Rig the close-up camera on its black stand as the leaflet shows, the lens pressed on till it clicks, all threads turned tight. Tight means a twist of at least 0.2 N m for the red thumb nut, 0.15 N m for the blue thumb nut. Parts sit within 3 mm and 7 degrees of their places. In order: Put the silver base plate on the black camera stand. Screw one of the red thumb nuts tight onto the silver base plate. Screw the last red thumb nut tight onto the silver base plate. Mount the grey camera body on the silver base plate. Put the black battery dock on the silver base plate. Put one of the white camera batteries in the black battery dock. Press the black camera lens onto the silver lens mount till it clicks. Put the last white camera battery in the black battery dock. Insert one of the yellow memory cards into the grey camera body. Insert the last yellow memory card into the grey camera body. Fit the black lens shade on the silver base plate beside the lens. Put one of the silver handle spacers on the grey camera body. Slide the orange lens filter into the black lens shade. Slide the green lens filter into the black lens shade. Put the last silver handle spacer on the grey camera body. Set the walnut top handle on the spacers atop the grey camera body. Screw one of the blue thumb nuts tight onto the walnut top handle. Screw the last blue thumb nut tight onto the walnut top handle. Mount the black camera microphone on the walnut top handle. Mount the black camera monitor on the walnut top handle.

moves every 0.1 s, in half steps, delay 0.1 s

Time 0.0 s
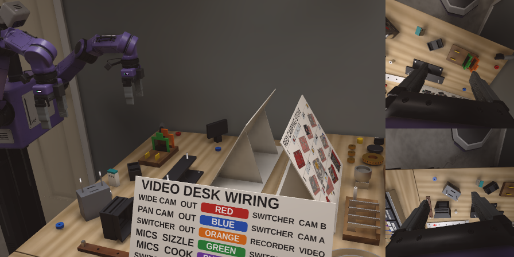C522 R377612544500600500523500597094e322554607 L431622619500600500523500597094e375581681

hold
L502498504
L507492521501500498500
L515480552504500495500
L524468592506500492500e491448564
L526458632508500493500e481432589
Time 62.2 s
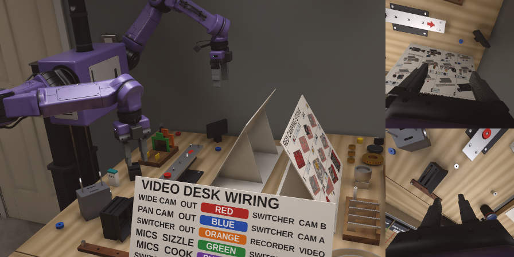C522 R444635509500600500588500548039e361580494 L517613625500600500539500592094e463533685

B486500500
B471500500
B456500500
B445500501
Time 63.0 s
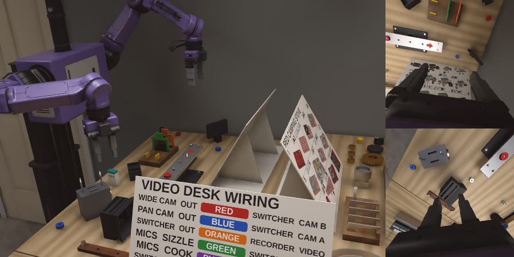C522 R414635521500600500588500547039e329580507 L487612637500600500539500592094e432533698

B463500500
B479500500
hold
hold
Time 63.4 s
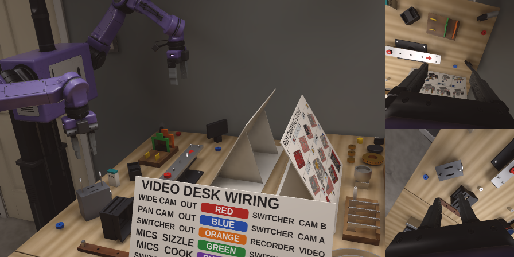C522 R401635527501600500588500548039e320580511 L474612643501600500539500592094e422533702

hold
hold
hold
hold
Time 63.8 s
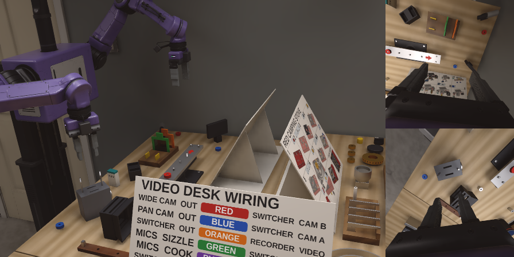C522 R403636526500600500588500548039e320580511 L477613642500600500539500592094e422533702

hold
hold
hold
hold
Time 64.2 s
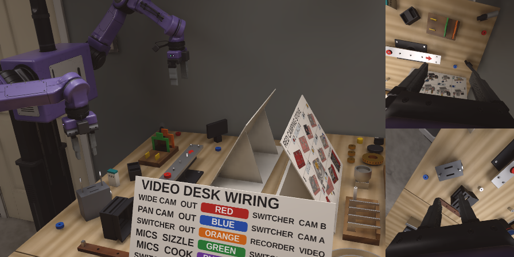C522 R403635526500600500588500547039e320580511 L476613642500600500539500592094e422533702

hold
L496492512498490499460
L496492525500480497460
L493520545498462496462
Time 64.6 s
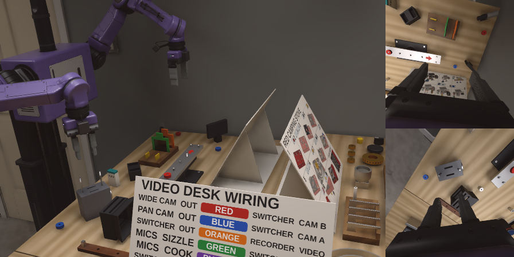C522 R402635526500600500588500547039e320580511 L476612642500600500537500593073e421532703

L488556564499448494500
L484588576499438494500
L485600582499432494500e485492513
L485604582501432493500e489494504
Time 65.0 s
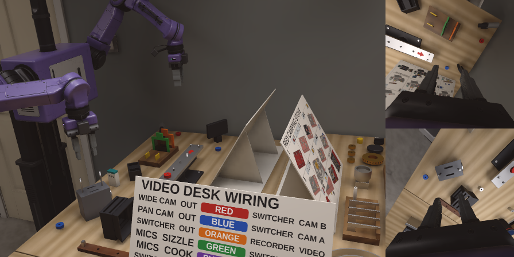C522 R402635526500600500588500547039e320580511 L474621653503600500508500600050e418530706

L483604583501432493500
L483604583502432494500
L483604583502432494500
L483604583503432492500
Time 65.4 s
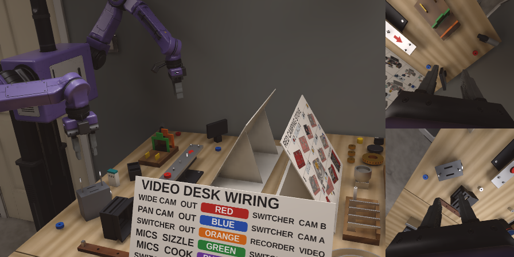C522 R403635526500600500588500547039e320580511 L471639666507600502469500595050e418530704

L483604583503432492500
L482604585505432494500
L482602585505432494500
L482602585506432495500
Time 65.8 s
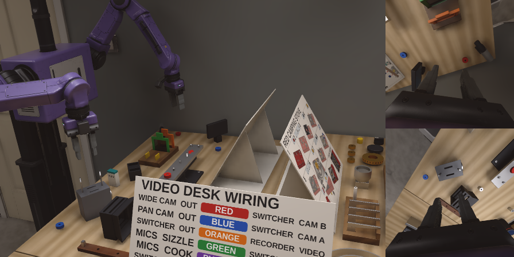C522 R402635526500600500588500547039e320580511 L469657680508599507435500576050e422533695

L482600582506436495500
L484594569505444496500
L488586554505456496500
L493572532502472497500
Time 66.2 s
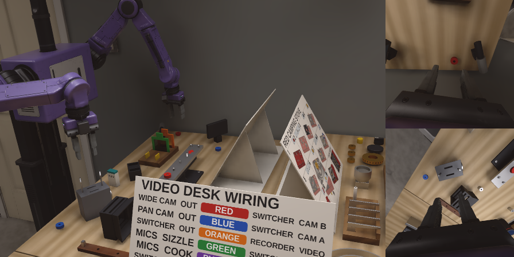C522 R403635526500600500588500547039e320580511 L466671692507599513414500551050e429540688

L495558516
L496536505
L499518502500500500500
hold
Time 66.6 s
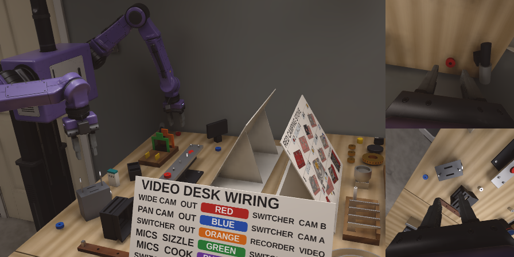C522 R403635526500600500588500547039e320580511 L465683696506599515408500540050e436549685

L500500500
hold
hold
L500518500
L500536500
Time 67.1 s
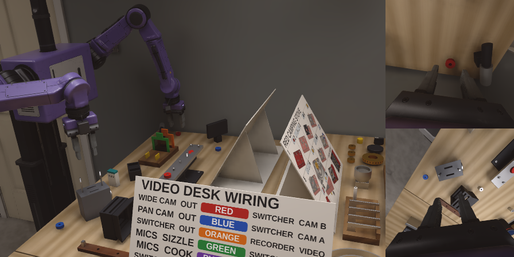C522 R403635526500600500588500547039e320580511 L465683696506599515408500540050e436549685

L499550502
L500550500
L500542500
L500530500
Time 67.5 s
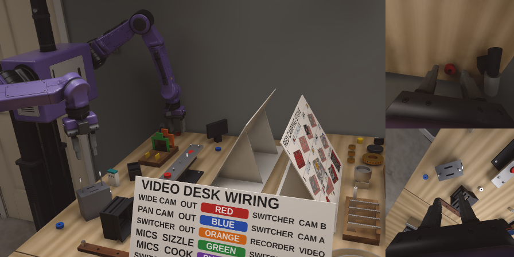C522 R403635526500600500588500547039e320580511 L465691696506599515408500540050e440556683

L500516500
hold
L500502500
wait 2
L500500500500500500460
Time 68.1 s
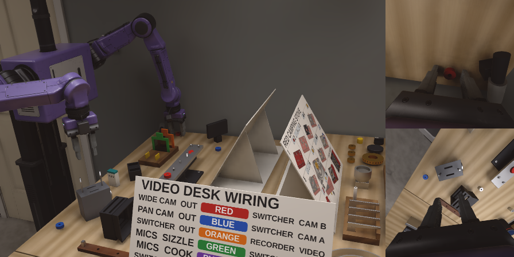C522 R403635526500600500588500547039e320580511 L465694696506599515408500540050e441558682

L500500500500500500460
L500500500500500500460
L500500500500500500490
L500486500500500500490
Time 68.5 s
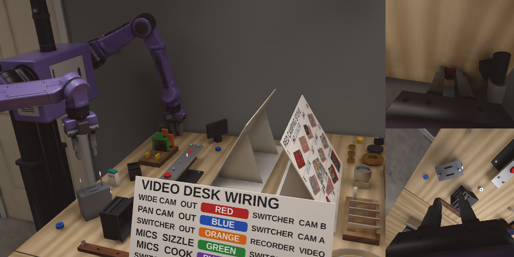C522 R403635526500600500588500547039e320580511 L465694696506599515408500540025e441558682

L500462500500500500490
L500430497e470438519
L500402490500502500500
L503396467500504500500
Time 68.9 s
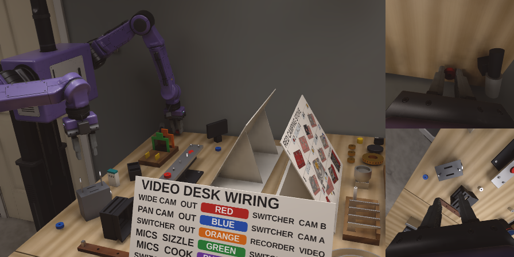C522 R403635526500600500588500547039e320580511 L466689696506599514408500540025e439554683

L510408432500508500500
L513434399502510501500
L517460377502512501500
L518476367500512503500
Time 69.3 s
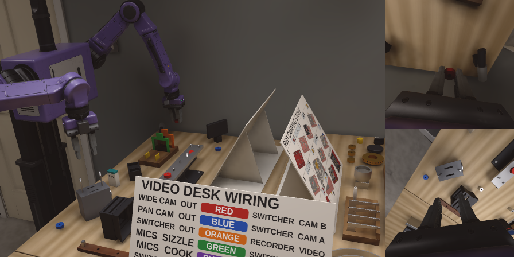C522 R402635526500600500588500547039e320580511 L467673688507599514410501543025e430542683

L519484365499514502500e488508447
L519486365497514500500e490514451
L518488367498514499500e492518451
L519488365498514499500
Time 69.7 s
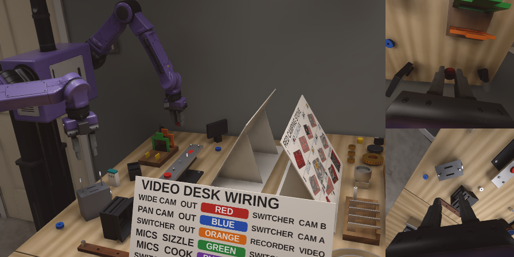C522 R403635526500600500588500547039e320580511 L469669665507599514413499550025e427542673

L517488364500514500500
L519488365500514500500
L519488365498514499500
L519488365498514499500
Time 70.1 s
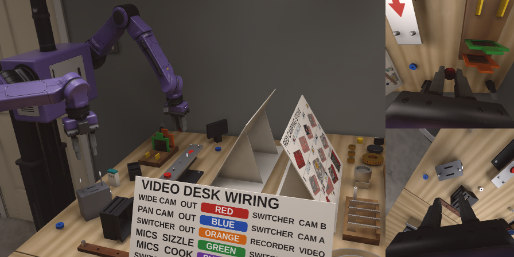C522 R403635526500600500588500547039e320580511 L472667643509599514417499556025e425546664

L517488364497514500500e503546457
L517486364499516502500e513554467
L518488367498514499500e522562474
L518494379498514499500e522570472
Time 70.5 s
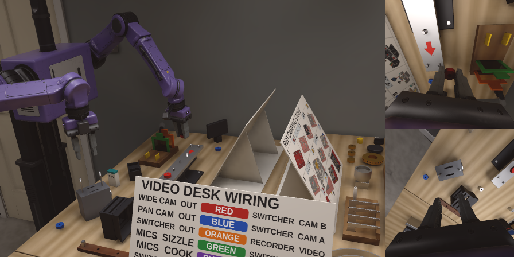C522 R402635526500600500588500547039e320580511 L475665620509599513422499563025e425554656

L515506395498510499500e523576477
L511520425498508499500e519570482
L506536456
L504536482
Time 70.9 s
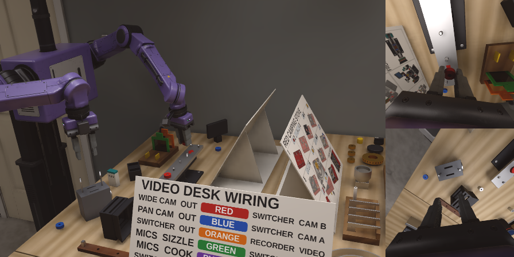C522 R403635526500600500588500547039e320580511 L477666601510599512427499568025e430568651

L501526498
hold
hold
hold
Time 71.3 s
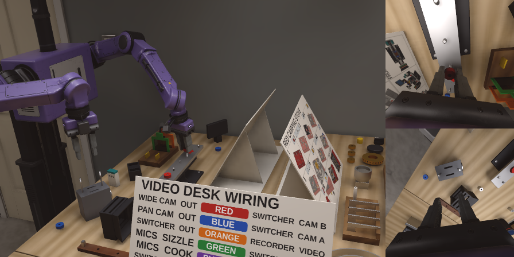C522 R403635526500600500588500547039e320580511 L478670599511599511427500569025e430571651

hold
L500506500
L500514500
L500520500
L500520500
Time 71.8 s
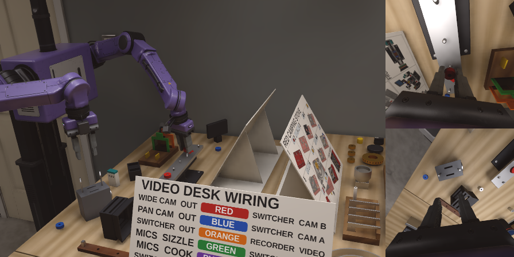C522 R403635526500600500588500547039e320580511 L478671600511599511427500569025e430571650

L500518500
L500514500
hold
L500504500
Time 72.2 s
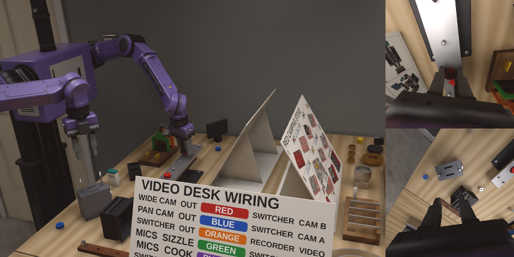C522 R402635526500600500588500547039e320580511 L478674600511599512427500569025e430574650

hold
hold
L500504500500500500511
hold
hold
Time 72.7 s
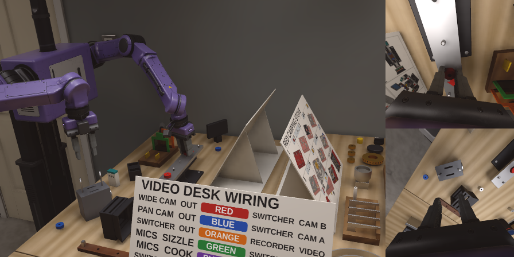C522 R402635526500600500588500547039e320580511 L478675600511599512427500569036e430574650

hold
L500498500496500505500
L500498500490500510500
L502498501483500515500
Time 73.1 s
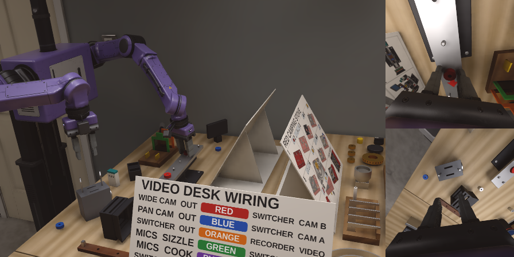C522 R402635526500600500588500547039e320580511 L478675600511599511427500569036e431574650

L502498501481500515500
L503498502483500515500
hold
hold
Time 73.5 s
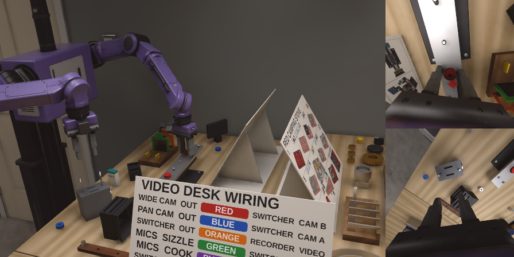C522 R403635526500600500588500547039e320580511 L478674600502600502427500569036e434574655

hold
hold
L497500500500546500464
L499500502500592500500
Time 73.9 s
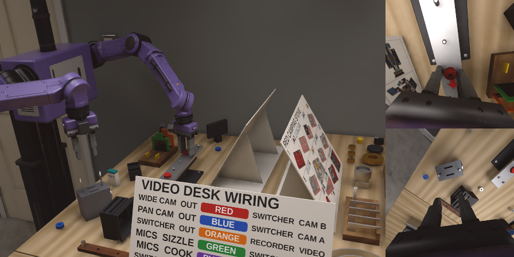C522 R402635526500600500588500547039e320580511 L478674600500600500428500569036e435574656

L499500502500630500500e520514526
L500500500500640500500
L500500500500642500500
L500500500500642500500
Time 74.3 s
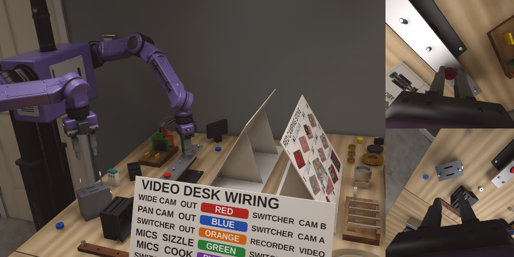C522 R403635526500600500588500547039e320580511 L478674600500600500479500598024e438576659

L500500500500644500500e519524528
L500500500500644500500
L500500500500644500500
L500500500500642500500
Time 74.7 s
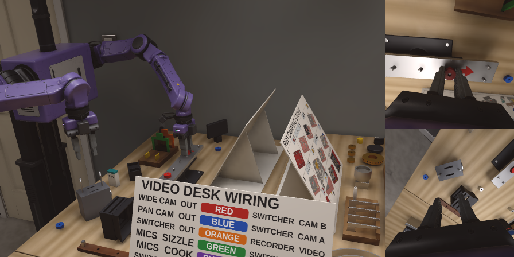C522 R403635526500600500588500547039e320581511 L478674600500600500566500575024e441580665

L500500500500642500500
L500500500502642501500e509524517
L500500500500644500500
L500500500500644500500
